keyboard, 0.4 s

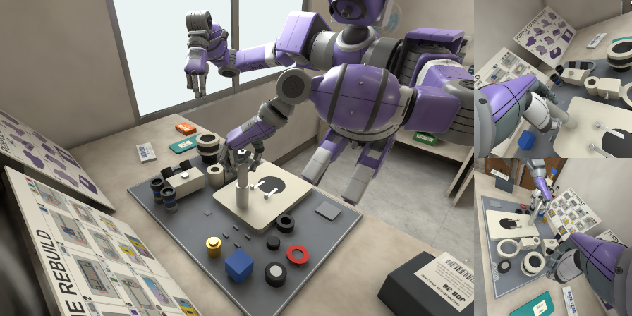R -116 296 820, 0 100 0, -10 0 -99, 4, tips 15 37 125, 24 56 125, 6 57 125, -10 40 66. L 11 367 511, 1 100 0, 100 -1 10, 30, tips 15 -24 124, 24 -69 125, 6 -69 125, -10 -40 64. Base. Camera 514, -1 55 83, 100 1 0

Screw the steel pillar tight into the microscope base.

L> s1 q47 x6 thumb 0 -4 0 index 0 5 0 middle 0 5 0
